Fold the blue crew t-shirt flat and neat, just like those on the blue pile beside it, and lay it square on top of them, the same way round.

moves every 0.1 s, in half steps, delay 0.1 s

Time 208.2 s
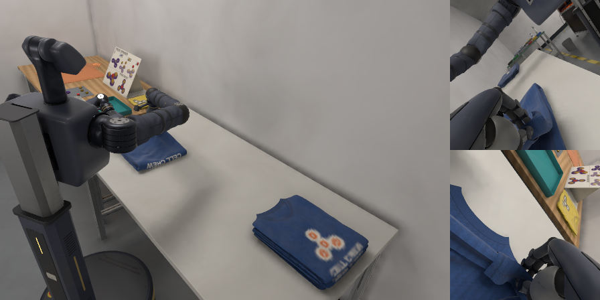C531 R412696634533594503440519578003t516541623i521560625m504558625r487555622l472555609e456637548 L370696598533590473443542570000t516456622i519440626m504442625r488447622l473445609e292679575

R494528507 L495528508497500499500
R494526507497500499500 L495526508497500499500
R495524508497500499500l500499500 L493524509
R496516506 L495516504
hold
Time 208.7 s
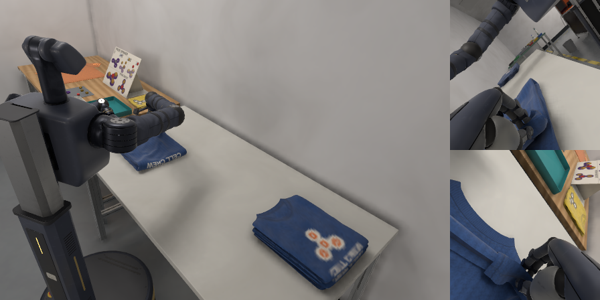C531 R411703636534594501441521578003t516540623i521559625m504558625r487555622l472554609e450641550 L369703600534589472443544569000t516456622i519440626m504442625r488447622l473445609e292680574

L499500498500500500500
hold
hold
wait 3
R497500499 L496500500
R493502498 L491502499
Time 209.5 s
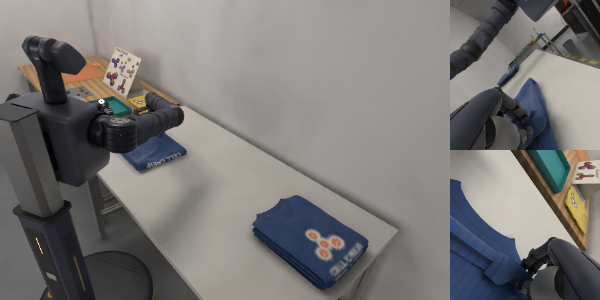C531 R411703636534594501441521578003t516540623i521559625m504558626r487555622l472554609e450641550 L368703600534589472443544569000t516456622i519440626m504442625r488447622l473445609e292680574

R489504500 L489504498503500501500
R491504499t502526488i499483494 L489504498t503477488i501518493
R496502500t501520492i499487496m500492497 Lt502484493i501514495m501507497
Rt501518493i499488496m500493497 Lt501486495i501513496m501506498
Rt500513495i499491497m500495498r500499500l500502501 Lt500491497i500510497m500504498r500499500l500499500
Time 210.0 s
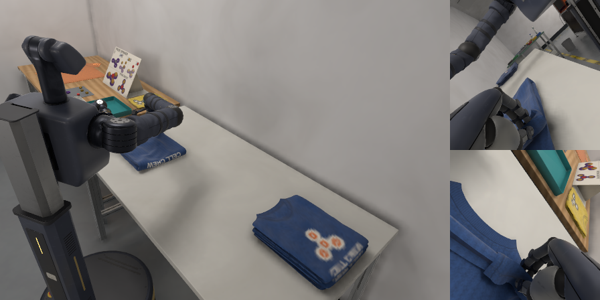C531 R409704636534594501441521578004t516539624i521559626m504557626r487555622l472554609e449642550 L366704600534590473443543570001t516457623i521440626m504442626r488447622l473445609e290680573

Rt499503499i499496499m500499499r500502500l500505501 Lt499500500i500505499m500502499r500496500l500496500
Rt499497501i500499500m500501500r500504499l500506500 Lt499507501i500501499m500500499r500495499l500494500
Rt499496501r500504499l500505500 Lt499507501m500499500
Rt499497500i500499499m500500499 Lt499506501i500499500
Rt499496500i500501499m500502499r500503500l500503500 Lt500504500i500497500m500497500r500497500l500497500
Lt500502500m500498500
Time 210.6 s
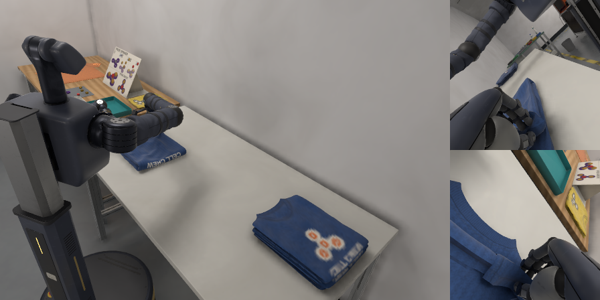C531 R409704636534594501441521578009t516534625i521559625m504559625r487559621l472561609e449642550 L366704600534590473443543570009t515465624i521441625m504441625r488441621l473439609e290680573

Rt499497500
Rt500500499
Rt500497499i500504500m500504500r500504500l500504500 Lt500504500i500496500m500496500r500495500l500496500
R499498498501498502500t500497500 L500498500501500502500
R501496497501500504500t500496500i500505500m500505500r500505500l500505500 L502496499503500501500t500504500i500496500m500496500l500496500
R503496497502500506500t500495500i500506500m500505500r500506500l500506500 L501496497503500501500t500506500i500495500m500494500r500495500l500495500
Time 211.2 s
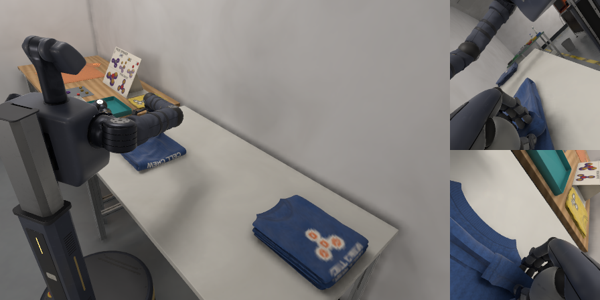C531 R409704636534594501440520577018t515530624i521563625m504563625r487564621l472566609e449642550 L366704600534590473443543570018t515469624i521437625m504437625r488436621l473434609e290680573

R501496497502500506500t500496500r500504500 L501496497t500504500m500496500
R502494499503500503500t500493500i500507500m500507500r500507500l500507500 L501496497501500502500t500508500i500493500m500493500r500493500l500493500
R502494499503500503500t500496500i500504500m500504500r500504500l500504500 L501494497503500501500t500504500i500496500m500496500r500497500l500496500
R501496497504500505500t500492500i500507500m500508500r500508500l500507500 L501494497503500501500t500508500i500492500m500492500r500492500l500492500
R501496497t500496500i500503500m500504500r500503500l500503500 Lt501504500i500497500m500496500r500496500l500496500
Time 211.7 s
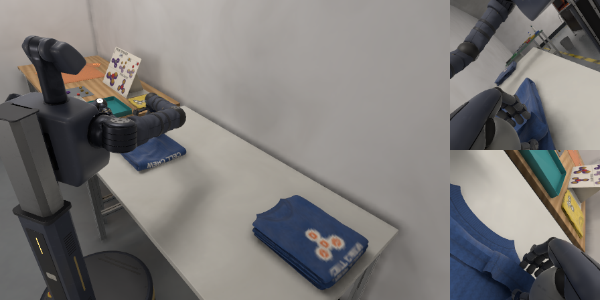C531 R409702635530595504440516578034t515523624i521572625m504572625r487572621l472574609e452642549 L367703599532591474442540571034t514478624i521429625m504429625r488428621l473426609e290680573

R503496497501500504500t500491500i500508500m500508500r500508500l501507500 L504496499503500501500t501509500i500491500m500491500r500491500l500491500
R504496499501500504500t500496500i500503500m500503500r500503500l500503500 L502496499t500504500i500497500m500497500r500497500l500497500
R501496497504500505500t500491500i500509500m500509500r500509500l500509500 L501496497501500502500t500509500i500491500m500491500r500491500l501494500
R499496498 L501496497501500502500m500494500
R501498497501502502500
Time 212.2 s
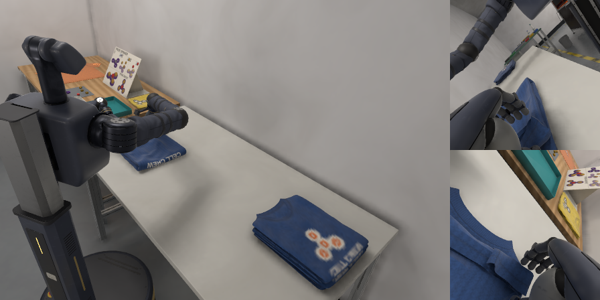C531 R409701635526596506439512578052t515513624i521580625m504580625r487581622l472583610e455643547 L367702599531592476442539571052t515487624i521420625m504420625r488419621l473417610e290680573

Ll499497500
hold
hold
R499500498501500504500t500498500i499502500m500501500r500501500l500501500 L504498499505496507500t500503500i500496500m500497500r500497500l500497499
R496500495505500509500t500497500i499503500m500502500r500503500l500503499 L508498497507494514500t500504500
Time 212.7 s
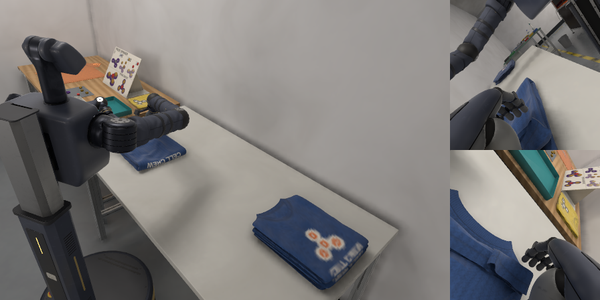C531 R410701635525597506440511579062t515509624i522585625m504586625r487586621l472588609e456643547 L367701599531592476442538572062t515492624i521415625m504415625r488414621l472412610e290680573

R497500492506500511500 L509498497508494516500t500506500i500494500m500494500r500494500l500495498
R497502492505500509500t500497500i500502500m500503500r500503500l500502499e517502489 L509498497508494516500t500503500i500498500m500497500r500497500l500497499
R496502495503500509500l500503499 L509498497509492514500t500506500i500494500m500493500r500494500l500495498
R494500496503500509500t500497500i500503500m501503500r500502500l500505498 L508498497509492514500t500503500i500497500m500497500r500497500l500498499
R495500493505500509500 L508498497508494516500t500507500i500493500m500493500r500493500l500495498
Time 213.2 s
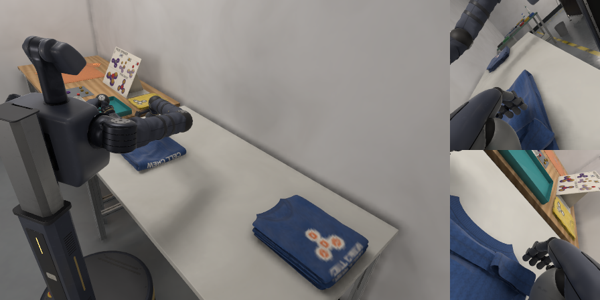C531 R408702633517598510439503579069t515505624i521589625m503589625r487590622l473588609e459644544 L369701599519597485433524570074t515498624i521408625m504408625r488408622l472406607e290678575

R497502492505500509500m500501500 L509500497508494516500t500504500i500497500m500497500r500497500l500497499
R498506494503500509500l499503499 L508504497509494514500t500505500i500496500m500495500r500496500l500496498
R498512494502500510500 L504508499510494511500t500503500i500497500m500497500r500497500l500498499
R496514495500498511500 L500512500510494511500l500498499
R496514495500498511500 L500514500511494513500t500502500i500498500m500498500r500498500l500497499
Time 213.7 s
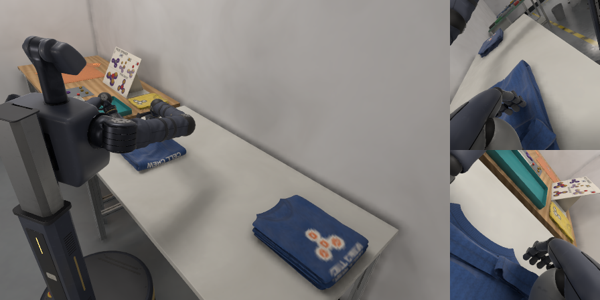C531 R407703632509599514439494579073t514503624i521591625m504590625r487591622l473591609e463647541 L370702598506600494426508567090t515506624i521401625m504401625r488401622l472402606e291677576

R496512495500500511500 L502512499511494513500t500501500
R497510497501500508500 L502510499510494511500r500499500
R489508506500500504500 L493506509507496506500
R484502514 L484502519
R480500520 L479500525
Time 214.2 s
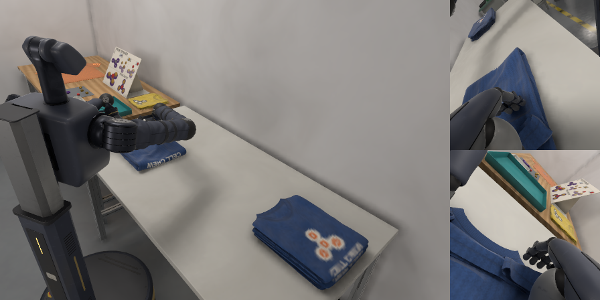C531 R405706631501599514439490579073t514503624i521591625m504590625r487591622l473591609e463651540 L370705599496600503423495563093t515507624i521399625m504399625r488399622l472399604e291676577

R482500521 L479500525500500500500
R482498520 L479500523
R484498519 L479500523
R482498521 L479500525
R480500522 L479500525
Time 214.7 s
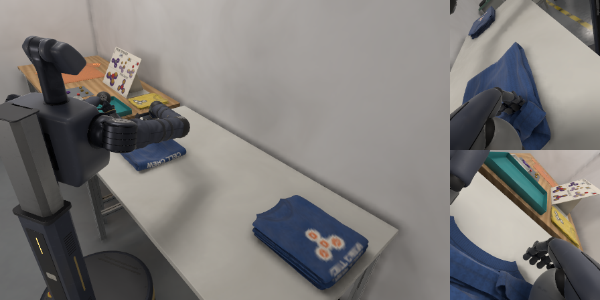C531 R400706637501599513439490579073t514503624i521591625m504590625r487591622l473591609e456651544 L364705606496600503423495563093t515507624i521399625m504399625r488399622l472399604e288674578

R482500521 L480500522
R482500520 L480500522
R482500520 L481498524
R484500519 L480498522
R490500512 L488500513
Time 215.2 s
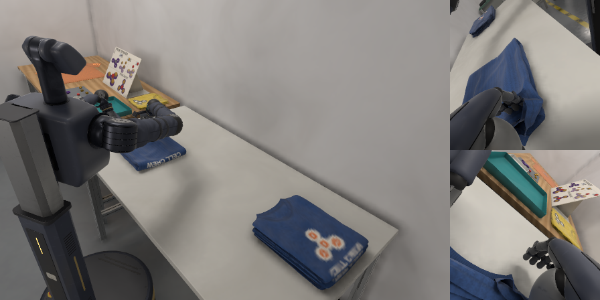C531 R395706643501599513439490579073t514503624i521591625m504590625r487591622l473591609e447651548 L358705612496600503423495563093t515507624i521399625m504399625r488399622l472399604e287672579

hold
hold
hold
hold
R500500500
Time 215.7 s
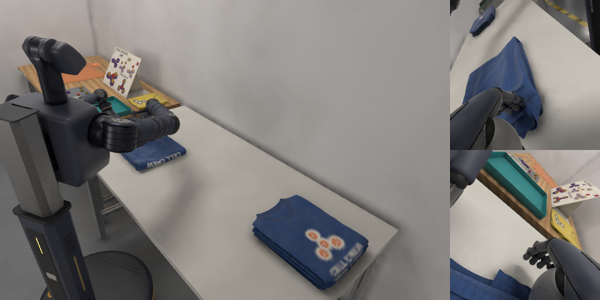C531 R394706644501599513439490579073t514503624i521591625m504590625r487591622l473591608e445651549 L357705614496600503423495563093t515507624i521399625m504399625r488399622l472399604e287671579

hold
hold
R493502509 L492502512
R485504518501500502500 L480504522
R479504523 L476504528
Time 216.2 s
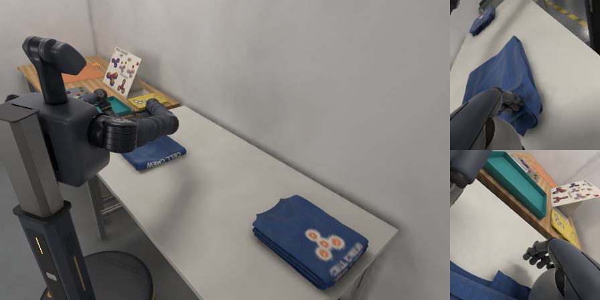C531 R393706646500599513439490579073t514503624i521591625m504590625r487591622l473591608e444651550 L356706616496600504423494563093t515507624i521399625m504399625r488399622l472399604e287671579

R480504522 L476504528t500499500i500502500r500503500
R482504521502500499500 L481504524t500494501i500504501m500502500r500506500l500505502
R484502521 L485504518t500497500i500503500m500503500r500503500l500499500
R484502521 L487504516t500493501i500505501r500504500l500504502
R482502521 L485504516t500499500i500502500m500503500r500501500l500501501
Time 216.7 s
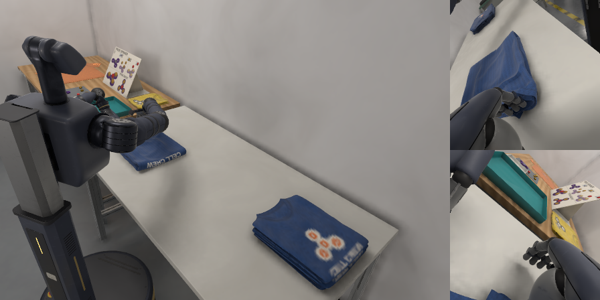C531 R388707652500599514439489579073t514503624i521591625m504590625r487591622l473591608e432651553 L350707622496600503423495563086t515503625i521403626m504401625r488403622l472401605e286669580

R482502521 L485504518t500496500i500502500r500504500l500505502
R484502519t501502500i500499500r500497500l500499500 L487502517t500488501i500506501m500504500
R486492509t501507500i500496500m500498500r500494500l500496501 L490492514500502500500t500501500i500499500m500501500r500501500l500501501
R490480502501500497500t500504500m500497500r500497500l500498500 L493482509499502498500t500493500i500505500m500504500r500502500l500502501
R494472500t500507500i500496500r500496500l499498499 L495476508t500504499i500499499
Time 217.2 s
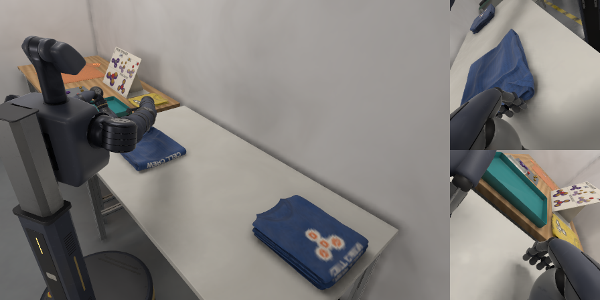C531 R383707656500599514439489579067t515507624i521588625m504590625r487587622l474586610e417648556 L347706627496600503423495564076t515496626i521407626m504405625r488407622l472405607e287668582

R494472500t501517499i500491500m500494500r500496500l499499499 L495476508t500502499i500502499m500504500
R496482500502500499500t500500501i500499500m500498500r501500500l499503499 L496484506t500498500i500501500
R497494499t500495500m500499500r500502500 Lt501483500i500509501m500506500
Lt500499500i500502500m500501500
Rr500501500 Lt500506499i500498499m500499500
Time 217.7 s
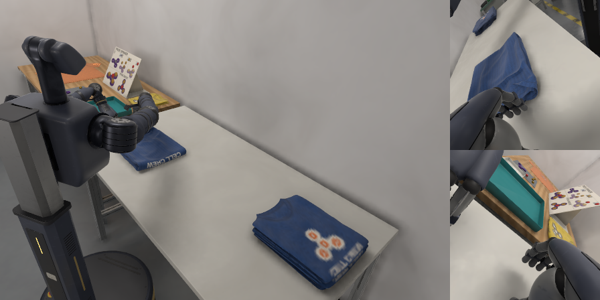C531 R382702656501599515439489579060t515510625i521585625m504585625r487586622l472588609e421646556 L346702628497600503423496564060t516488625i521413626m504411625r488408622l472408608e287666583

hold
hold
R528484490e554494495 L513496489499500498500
R556470477 L526490478
R572464469497502499500 L535484474
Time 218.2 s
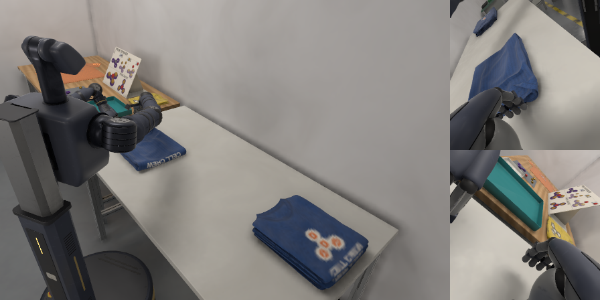C531 R386700655502599515439489579062t515508624i521586625m504586625r488586622l472588609e425646556 L347702627498600503423497564073t515497624i521409625m504409625r488408622l472408608e287666583

R570462470 L535484474498498501500
R567462473 L530486476
R565464474 L528490477
R570464470501500504500e576486470 L538496475
R577468467500500506500e577486461 L548504474503500501500
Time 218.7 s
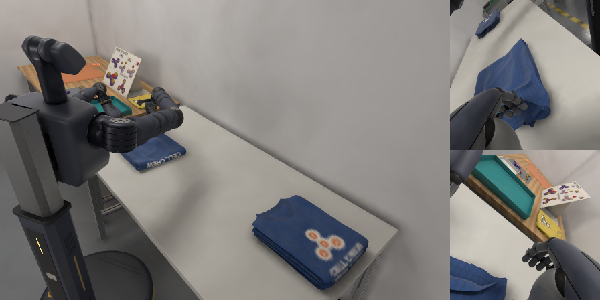C531 R405690647502599515440489579062t515508624i521586625m504586625r488586622l472588609e449643550 L356699620497600502423497563073t515497624i521409625m504409625r488408622l472408608e289668582

R583470465501498508500 L550506475
R581470466501498508500 L551508477501500502500
R579470465501500508500 L549508478501500502500
R576470468501500508500t500501500i500499500m500499500r500499500l500499500 L546508479503502501500
R566476471500498506500 L530512489503500501500
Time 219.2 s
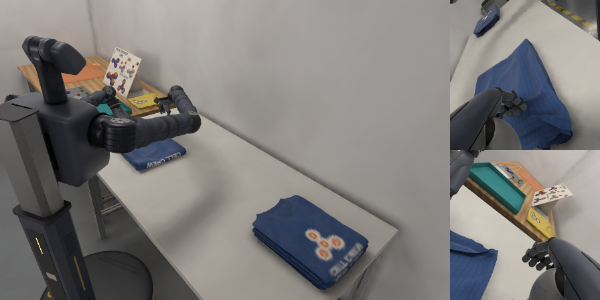C531 R426682638495598517441483579062t515508624i521586625m504586625r488586622l472588609e469642538 L370701614495600503423494563073t515497624i521409625m504409625r488408622l472408608e296670583

R553482476502498506500t500502500m500500501r500498500l500498500 L516516498
R546486481503500508500t500501500i500499500m500499500r500499500l500499500 L506520504501500502500
R546486481501500508500m501500500r500498500l500499500 L504518505
R548484480501498508500t500505500i500497500m500498499r500499500e523498475 L506516504
R546484481502498506500t500501500i500499500m500499500e521494477 L504516505503500501500
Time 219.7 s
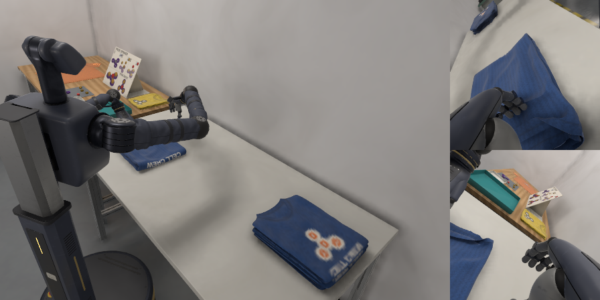C531 R440677631488598518441478578060t515510624i521584625m504585625r488584622l472586609e478643529 L374705614494600504423493564073t515497624i521409625m504409625r488408622l472408608e300672582

R527490488501500504500i500499500m500499500 L495512510
L487506517500500500500
R498500501 L482502521
L482500520
L484500519
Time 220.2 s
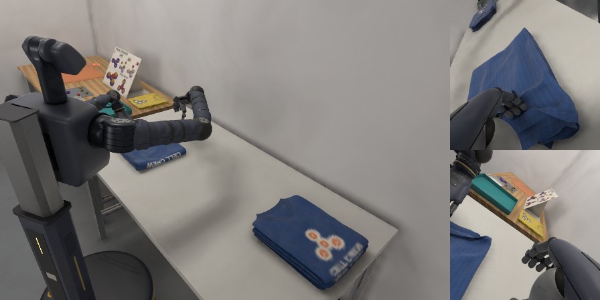C531 R445675630486597519441476577057t515511624i521583625m504583625r488584622l472586609e481642525 L371707617494600505423492563073t515497624i521409625m504409625r488408622l472408608e300671583

L484500519
L484500519
L484502519
L484502519
L484502519
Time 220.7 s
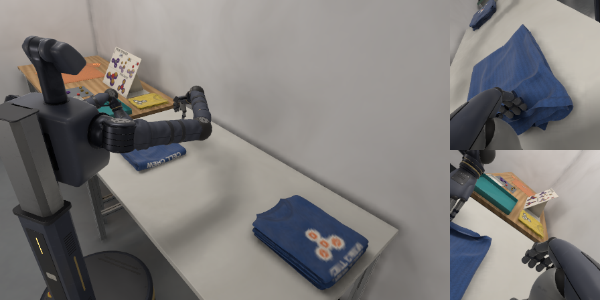C531 R445675630486597519441476577057t515511624i521583625m504583625r488584622l472586609e481642526 L367708623494600505423492563073t515497624i521409625m504409625r488408622l472408608e299670584

L484500519
L484502519
L482502520
L482502520
L484502519
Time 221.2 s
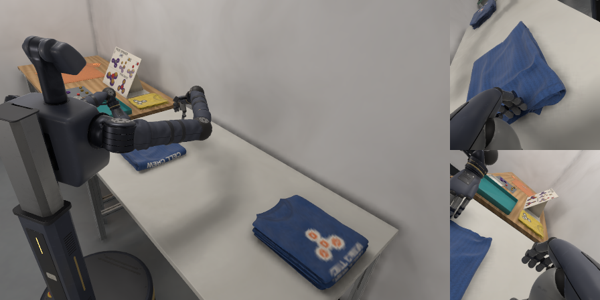C531 R445675629486597519441476577057t515511624i521583625m504583625r488584622l472586609e481642526 L362708628494600505423492563073t515497624i521409625m504409625r488408622l472408608e299668585

L485500518t500499500i500502500r500504500l500503501
L490486514499500498500t500493500i500505500m500502500r500507500l500506501
L493474509t500497500m500503500r500503500l500504501
L496468506497500497500t500496500i500504500m500502500r500505500l500504500
L497468503497500497500t500486499i500509500m500505499r500501500l500499500
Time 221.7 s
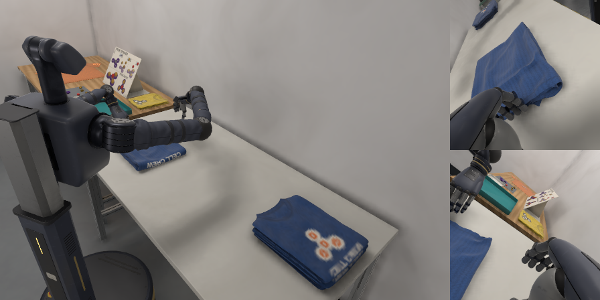C531 R445675630486597519441476577057t515511624i521583625m504583625r488584622l472586609e481642526 L359705632495600504423494564065t515493624i521414625m504411625r488413622l472413609e299665586

L499478503t500497500i500502500m500501500
Lt500502500i500498500m500502500r500499500e495492504
Lr500499500
Lt500504500
hold
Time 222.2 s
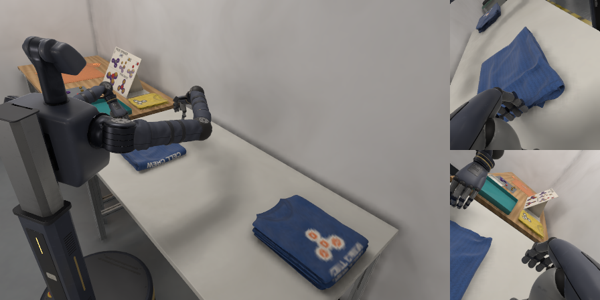C531 R445675630486597519441476577057t515511624i521583625m504583625r488584622l472586609e481642526 L359701632496600503423495563061t515491624i521415625m504414625r488414622l472412609e299663588

Rt500494501i501508499m500503500
Rt498479499i501524495m500515498r500509499l500503499
Rt499466492i500532491m500532492r500522496l499513495
Rt501462483i500535485m500539485r500533491l499524488
Rt500474484i500522489m500528488r500532488l498530481
Ri500514491r500525487l498525480
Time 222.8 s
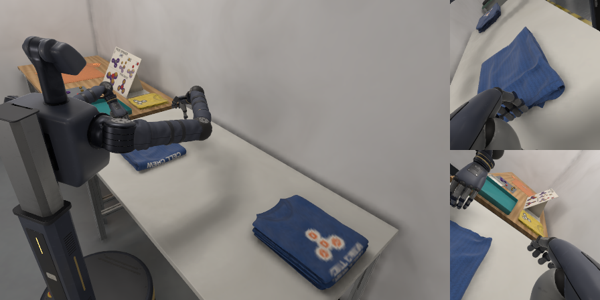C531 R445675629486597519441476577096t515477618i521616616m504614618r488605618l472599604e481642526 L359701632496600503423495564062t515492624i521415625m504414625r488414622l472412609e299663588

Rt500495495m500507495r500514491
Rt501498498m500504497l499506493
R497502497t501499499 L500498500t500499500m500501500l501501500
R484510485497494499500 L497484497499494496500
R469520473495490498500l500501499 L494470496498488494500i500501500m500500501r500501500l500501500
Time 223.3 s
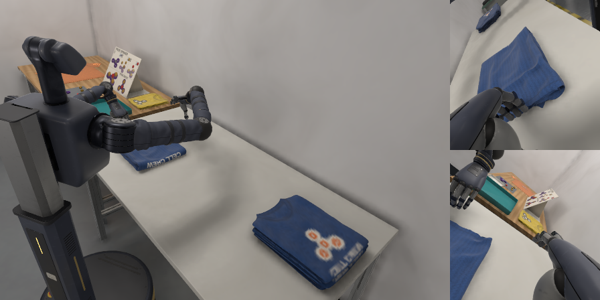C531 R445675629486597519441476577096t515464607i521630607m504630608r488630605l469624584e481642525 L359701632496600503423495564062t515492624i521415625m504414625r488414622l472412609e299663588

R460522468496488495500 L492464495496486495500m500501500
R460522468496486495500 L492464495496486495500t500499500r500502500l500501500
R462522467495486498500 L493464494495488493500t500494500i500503500r500501500
R462524467495488498500 L494464496496486495500t500499500i500501500r500501500l500501500
R460524468497488497500 L494462496496486495500t500495500i500503500m500502500
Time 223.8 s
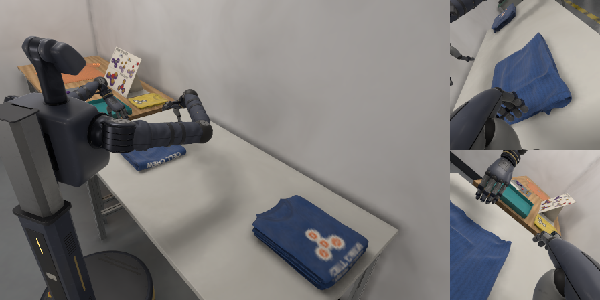C531 R435681621487598514432481571096t515464606i521630607m504630608r488631605l469625583e482645523 L357692631501600500416501554058t515490624i521416625m504416625r488416622l473414609e293663587

R460524468497486497500 L495462493495486493500t500501500i500501500m500500501r500501500l500501500
R458528467494486496500e499502498 L498464482497482492500m500502500r500501500
R456534467496486495500 L502466471500478489500t500501500r500502500l500501500
R456534467496484495500 L503466467500478489500
R457536465496484495500 L502466465500478489500i500501500l500501500
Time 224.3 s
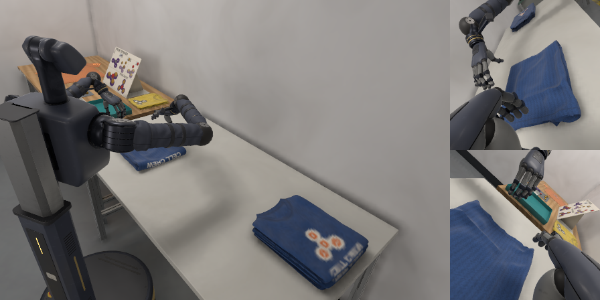C531 R424689612490599509423486562096t515464606i521630607m504630608r488631605l469625583e482647522 L357682627508600498409508539055t515488624i521418625m504418625r488417622l473415609e287664584

R458538467495486493500 L504466464500476489500t500495500i500503500m500501500
R458538467495486493500 L505466466498476488500t500499500i500501500m500502500r500501500l500501500
R456536467496484495500 L503466467498478488500t500495500i500502500
R458536468496486495500 L502470470500480489500t500501500i500499500
R473532478497490497500 L503482480500486494500
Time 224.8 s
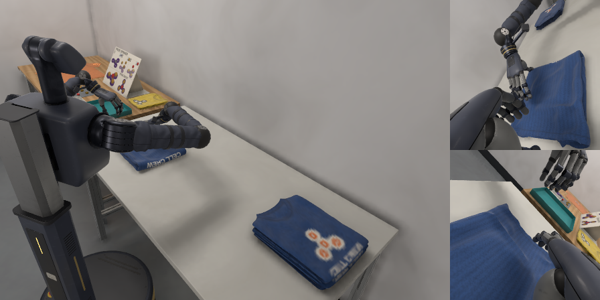C531 R413699603494600504414493551096t515464606i521630607m504630608r488631605l469625583e479651524 L358673618519598501403518519051t515485624i521420625m504419625r488418622l473417609e277667577

R488530490 L502494493i500499500
R497530497
R497530497500500500500
R495528498500498500500e496506501
R494526496
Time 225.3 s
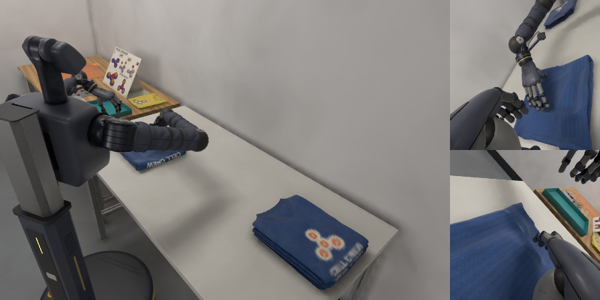C531 R409708599496600502412495547096t515464606i521630607m504630608r488631605l469625583e477655524 L359670615521598502403521513052t515486624i521419625m504420625r488419622l473417609e274668576

R497516497
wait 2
R500500500
hold
R500502500
R500504500
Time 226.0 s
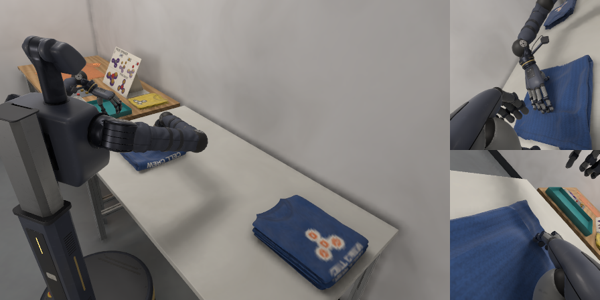C531 R408711599496600502412495546096t515464606i521630607m504630608r488631605l469625583e477656524 L359670615521598502403521513052t515486624i521419625m504420625r488419622l473417609e275668576

hold
R500502500
R500502500
R500504500
hold
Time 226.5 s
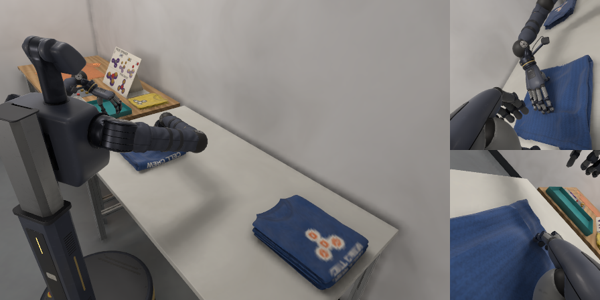C531 R408712599496600502412495546096t515464606i521630607m504630608r488631605l469625583e477656524 L359670615521598502403521513052t515486624i521419625m504420625r488419622l473417609e275668576

R500502500
R500504500
hold
hold
hold
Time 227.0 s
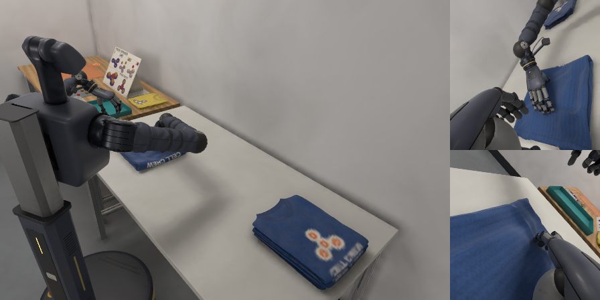C531 R408713599496600502412495546096t515464606i521630607m504630608r488631605l469625583e476657524 L359670615521598502403521513052t515486624i521419625m504420625r488419622l473417609e275668576

R499502498
hold
R500504500
R500504500
hold
R500502500
